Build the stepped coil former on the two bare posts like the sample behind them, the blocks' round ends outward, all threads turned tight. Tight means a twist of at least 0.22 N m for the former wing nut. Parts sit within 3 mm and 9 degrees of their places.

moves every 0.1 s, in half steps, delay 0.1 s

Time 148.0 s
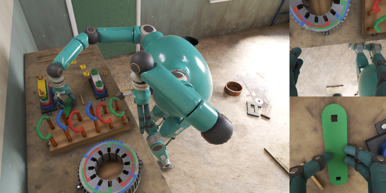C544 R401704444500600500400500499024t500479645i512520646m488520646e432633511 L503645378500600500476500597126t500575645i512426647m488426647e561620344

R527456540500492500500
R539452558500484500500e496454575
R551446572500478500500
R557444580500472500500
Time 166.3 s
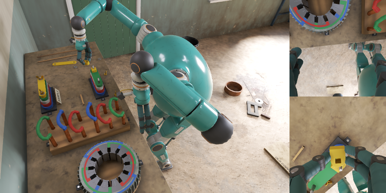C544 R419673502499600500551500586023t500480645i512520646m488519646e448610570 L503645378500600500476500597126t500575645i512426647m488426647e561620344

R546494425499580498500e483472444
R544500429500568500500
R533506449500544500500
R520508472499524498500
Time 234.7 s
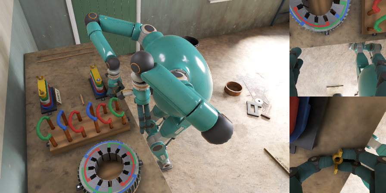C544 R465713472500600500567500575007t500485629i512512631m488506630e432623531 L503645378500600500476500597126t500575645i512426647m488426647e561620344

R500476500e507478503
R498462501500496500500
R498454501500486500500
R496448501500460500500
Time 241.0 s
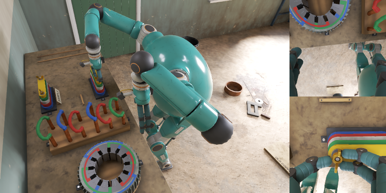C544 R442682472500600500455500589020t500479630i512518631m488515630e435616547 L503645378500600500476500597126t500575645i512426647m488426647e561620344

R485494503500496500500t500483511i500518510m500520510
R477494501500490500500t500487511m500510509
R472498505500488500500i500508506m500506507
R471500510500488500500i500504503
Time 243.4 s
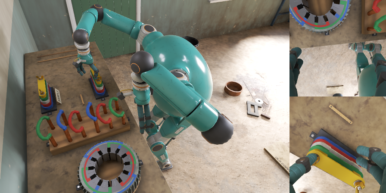C544 R428678477500600500410500543070t500454642i512541642m488541642e436620552 L503645377500600500476500597126t500575645i512426647m488426647e561620344

R529502521500480500500t500505499
R539502507500480500500
R540500487502480499500
R531500471502480499500t500497500
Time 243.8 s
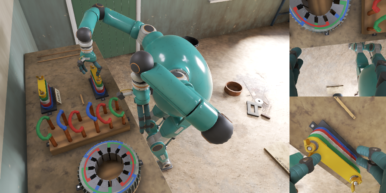C544 R433678480500600499405500530062t500462641i512541642m488541642e436620554 L503645378500600500476500597126t500575645i512426647m488426647e561620344

R518502459500480500500t500496501
R503500452500482500500t500495501
R486500454500482500500t500495501
R468500464498482501500t500496500e495498467
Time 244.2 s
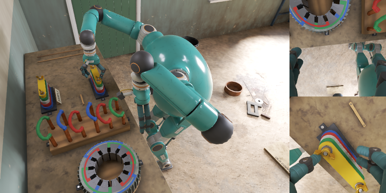C544 R436678472501600500401501516066t500458642i512541642m488541642e434620545 L503645378500600500476500597126t500575645i512426647m488426647e561620344

R460500481498482501500e498498487
R460498498500482500500t500501500e498506497
R468500517500482500500t500503500e500508510
R480500528500482500500t500505500
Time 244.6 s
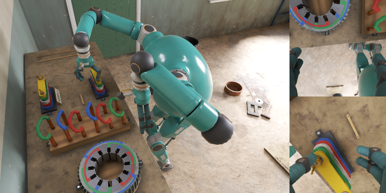C544 R428678469501600500400501501072t500453642i512541642m488541642e433621544 L503645378500600500476500597126t500575645i512426647m488426647e561620344

R496502534500482500500t500506500
R515502533500480500500t500505500
R530502523500480500500t500503500
R541502506500480500500
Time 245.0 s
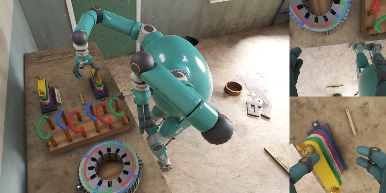C544 R429678475500600500401500488064t500461641i512541642m488541642e434622550 L503645378500600500476500597126t500575645i512426647m488426647e561620344

R541502486500480500500t500498500
R537502472500482500500t500496500
R523500460500482500500t500495500
R508500451500480500500t500495500
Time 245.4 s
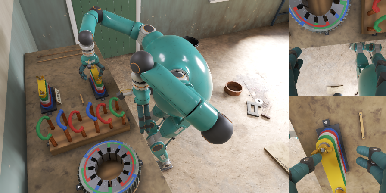C544 R436679472500600500403500474063t500461641i512541642m488541642e433622545 L503645378500600500476500597126t500575645i512426647m488426647e561620344

R487500453500482500500t500496500
R472500463500482500500
R466500482500482500500
R463500499500482500500t500503500e500500500
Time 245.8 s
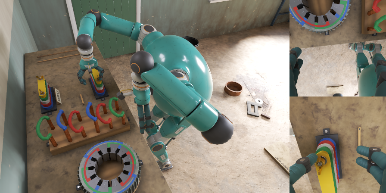C544 R433679463501600500408501460071t500453641i512541642m488541642e432623538 L503645377500600500476500597126t500575645i512426647m488426647e561620344

R470500516498482501500t500505500
R481500530498482501500
R500500536501482502500t500505500
R516502535503480501500
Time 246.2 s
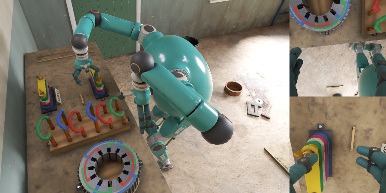C544 R428679467500600499414500449066t500459641i512541642m488541642e432623543 L503645377500600500476500597126t500575645i512426647m488426647e561620344

R531502525502480499500t500500501
R543502510500480500500t500498501
R544502490500480500500t500496501
R540502473500482500500t500494500
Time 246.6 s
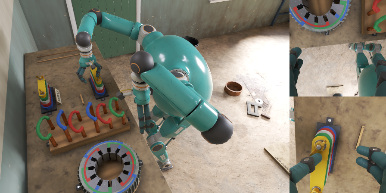C544 R435679470500600500423500436062t500462642i512541642m488541642e433623544 L503645378500600500476500597126t500575645i512426647m488426647e561620344

R526500460500482500500
R511500456500484500500t500497500
R503500469500490500500t500499500
R500500490
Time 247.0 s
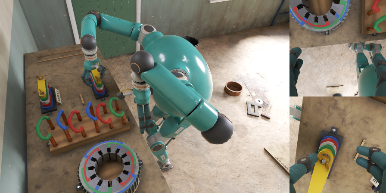C544 R440679463500600501432501427069t500455642i512541642m488541642e432624536 L503645378500600500476500597126t500575645i512426647m488426647e561620344

R504500519t500502500
R509500538t500503500e505492540
R511500548
R510500544t500502500
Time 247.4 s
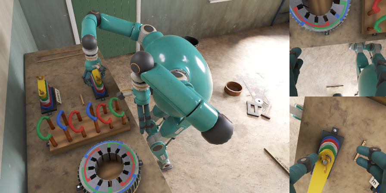C544 R441679467500600500432500427068t500457642i512541642m488541642e433623543 L503645378500600500476500597126t500575645i512426647m488426647e561620344

R506502527
hold
hold
R500498500
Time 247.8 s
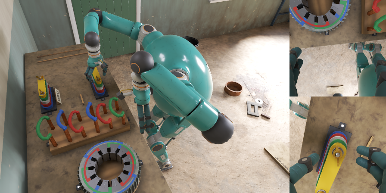C544 R442679472500600500432500427067t500458642i512541642m488541642e433623546 L503645378500600500476500597126t500575645i512426647m488426647e561620344

Rt500502497i500495495m500495495
R500502500t500505493i500495493m500495493
R500508500500498500500i500495493m500495493
R500510500t500503495i500496493m500496493
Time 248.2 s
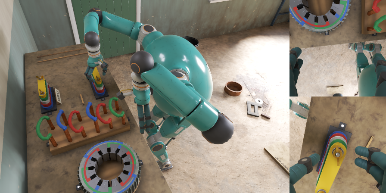C544 R442679472500600500432500427058t500462637i512536637m488536637e433623546 L503645378500600500476500597126t500575645i512426647m488426647e561620344

R500508500500498500500t500502497i500496494m500496494
R500506500i500496496m500495496
R500508500t500501498i500496499m500495499
R500508500t500502497i500495500m500495500
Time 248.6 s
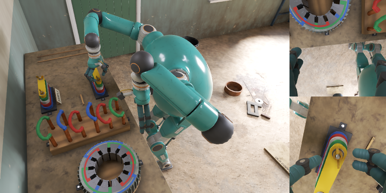C544 R442681472500600500433500426050t500464633i512531631m488531631e433624546 L503645378500600500476500597126t500575645i512426647m488426647e561620344

R500508500t500504497i500495500m500495500
R500508500t500504498i500495500m500495500
R500508500t500504499i500495500m500495500
R500506500t500503500i500495500m500495500
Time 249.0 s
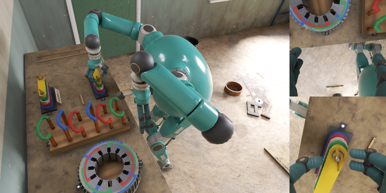C544 R442683472500600500433500426040t500468630i512525631m488525631e433625546 L503645378500600500476500597126t500575645i512426647m488426647e561620344

R500506500t500507500i500495500m500495500
Ri500495500m500495500
R500502500t500505500i500495500m500495500
Rt500504500i500495500m500495500
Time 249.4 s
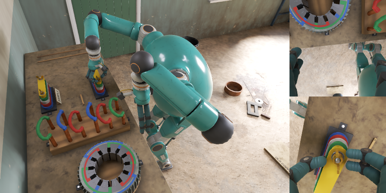C544 R442684472500600500433500426028t500475630i512520631m488519631e433626546 L503645378500600500476500597126t500575645i512426647m488426647e561620344

Rt500504500i500495500m500495500
Rt500504500i500495500m500495500
Rt500505500i500495500m500495500
Rt500505500i500495500m500495500
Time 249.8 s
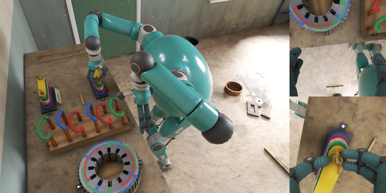C544 R442684472500600500433500426018t500479630i512514631m488513631e433626546 L503645378500600500476500597126t500575645i512426647m488426647e561620344

Rt500505500i500495500m500495500
Rt500505500i500495500m500499500
R500500500500506500500t500503497i500497498m500497498
R500500500500538500500t500510492i500492494m500491494
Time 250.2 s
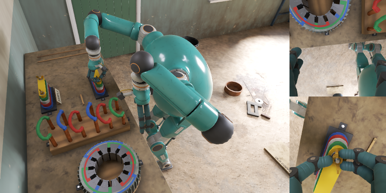C544 R442684472500600500433500426010t500484631i512510631m488511631e433625546 L503645378500600500476500597126t500575645i512426647m488426647e561620344

R500500500500574500500t500514490i500489492m500487492e503488498
R500500500500592500500t500513492
R500498500498594501500t500514492i500489493m500486492
R500498500497594499500t500513493e506484501
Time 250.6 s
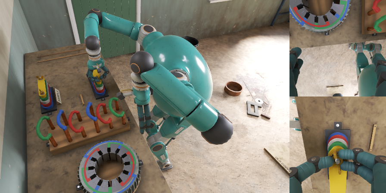C544 R442684472500600500404500471008t500485629i512509630m488511631e433623546 L503645377500600500476500597126t500575645i512426647m488426647e561620344

R500500500499594498500
R500500500500594500500i500488493m500485492
R500500500500588500500
R502500499500556500500
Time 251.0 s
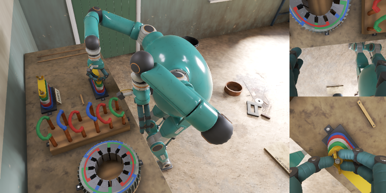C544 R442684472500600500408500538008t500485629i512509631m488511631e434621547 L503645378500600500476500597126t500575645i512426647m488426647e561620344

R502500499500520500500
Rt500514492i500488492m500484491
Rt500516490i500486490m500483489
R502500499500508500500t500518488i500484489m500481487
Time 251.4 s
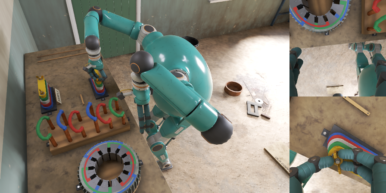C544 R442684472500600500415500553008t500485629i512509631m488511631e434621546 L503645378500600500476500597126t500575645i512426647m488426647e561620344

R502500499500548500500i500484488e502490503
R502500499500592500500t500519488i500483488m500479487
R502500499498614501500e507478500
R502500499498618501500
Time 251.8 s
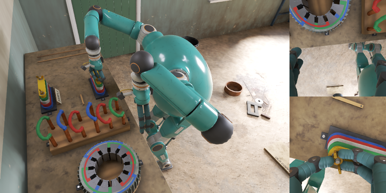C544 R442684472500600500448500585008t500485629i512509631m488511632e435618546 L503645378500600500476500597126t500575645i512426647m488426647e561620344

R502500499500618500500
R502500499499618498500e506482498
R503500498498620501500
R503500498498618501500
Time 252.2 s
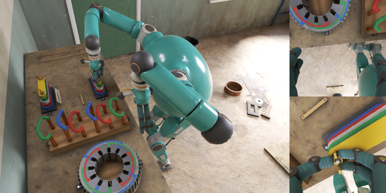C544 R442684472500600500532500595007t500486629i512509631m488511632e436614546 L503645378500600500476500597126t500575645i512426647m488426647e561620344

R503500498500618500500e507482496
R502500496500610500500
R502500496500570500500
hold
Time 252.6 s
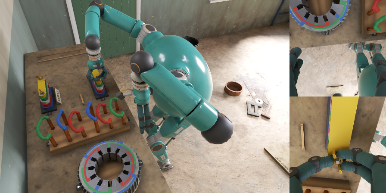C544 R442684473500600500591500542007t500485629i512508631m488511632e437611546 L503645378500600500476500597126t500575645i512426647m488426647e561620344

hold
R502500496500500500500m500479485
R502500496500508500500
R502500496500548500500
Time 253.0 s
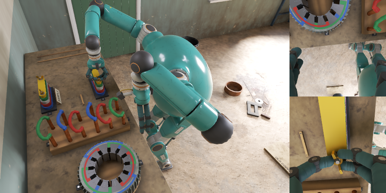C544 R442684473500600500593500537007t500485629i512507631m488511632e437611546 L503645378500600500476500597126t500575645i512426647m488426647e561620344

R502500496500584500500e507480493
R502500496500566500500
hold
hold
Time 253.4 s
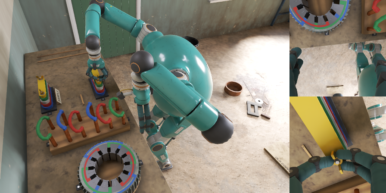C544 R442684473500600500600500495006t500485629i512505630m488511632e438608546 L503645378500600500476500597126t500575645i512426647m488426647e561620344

Ri500487491m500478485
R499500496500508500500
R499500496500544500500i500489493m500478484
R499500496500574500500
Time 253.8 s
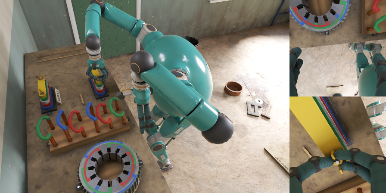C544 R442684473500600499599500489005t500485630i512504629m488511632e439608546 L503645378500600500476500597126t500575645i512426647m488426647e561620344

R499500496502558499500
R499500496502524499500
R499500496500506500500
hold
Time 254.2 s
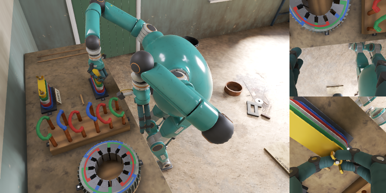C544 R442684473500600500591500458005t500485630i512504629m488511632e439607545 L503645378500600500476500597126t500575645i512426647m488426647e561620344

Ri500490494m500478483
R499500496500506500500
R499500496500534500500
R499500496500560500500e507484493
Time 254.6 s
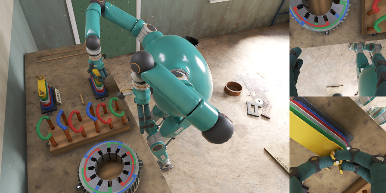C544 R442684473500600500589500454005t500485630i512504629m488511632e439606545 L503645378500600500476500597126t500575645i512426647m488426647e561620344

R499500496500546500500
R498500497500520500500i500491495m500477483
hold
hold
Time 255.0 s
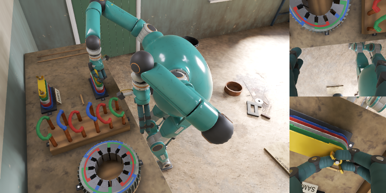C544 R442684473499600501574501433005t500485630i512503629m488511632e440604544 L503645378500600500476500597126t500575645i512426647m488426647e561620344

R498500497499522498500
R498500497499540498500
R498500497500532500500
Ri500492496m500477482
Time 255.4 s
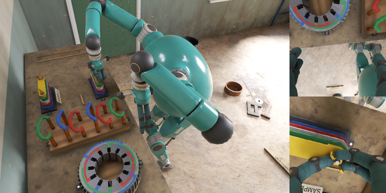C544 R442684473500600501562500422005t500485630i512503629m488511632e440604544 L503645378500600500476500597126t500575645i512426647m488426647e561620344

hold
hold
R498502497497522499500
R498502497497536499500
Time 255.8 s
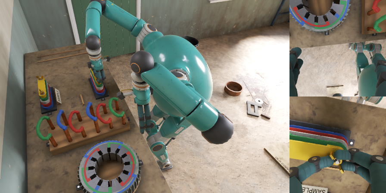C544 R442684473500600501559501420005t500485630i512503629m488511632e440604544 L503645378500600500476500597126t500575645i512426647m488426647e561620344

R498502497500528500500i500494497m500476481
hold
hold
R498502497497518499500
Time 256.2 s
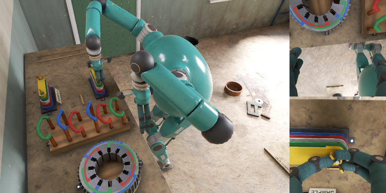C544 R442684472500600501547501412005t500485630i512503629m488511632e441603544 L503645378500600500476500597126t500575645i512426647m488426647e561620344

R498502497497532499500
R498502497499526498500
hold
hold
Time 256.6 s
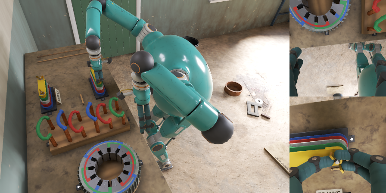C544 R442684472500600501534501406005t500485630i512502629m488512632e441603544 L503645378500600500476500597126t500575645i512426647m488426647e561620344

R498500497t500515490i500497498m500480487
Rt500505497i500499499m500492496
Rt500499500i500501500m500500501
R496500498t500498500i500503500m500501500
Rt500497500i500504500m500503499
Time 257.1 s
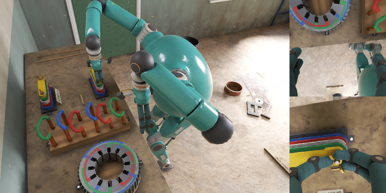C544 R443684472500600500533500406008t500483630i512503628m488514633e441603544 L503645378500600500476500597126t500575645i512426647m488426647e561620344

R497498499t500496500i500505501m500503499
R497488499t500489500i500520502m500511498
R497472499t500483500i500531501m500519497
R498452501t500483507i500539510m500524508
